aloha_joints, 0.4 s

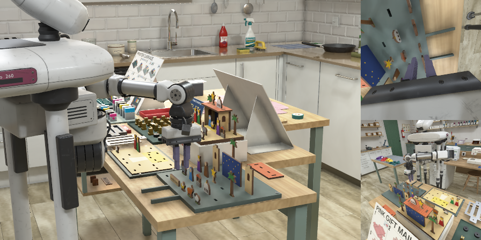R joints -71 106 75 134 68 89 40, 568 4 943, 0 0 -100, -97 24 1, 19. Torso joints 569. Base. Camera -355 -1253 1483, 57 78 -25, 81 -59 -1
[-1.243, 1.858, 1.317, 2.330, 1.187, 1.555, 0.697, 0.18, 0.569, 0.000, 0.000, 0.000]

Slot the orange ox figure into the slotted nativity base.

[-1.077, 1.890, 1.363, 2.378, 1.196, 1.478, 0.501, 0.18, 0.569, 0.000, 0.000, 0.000]
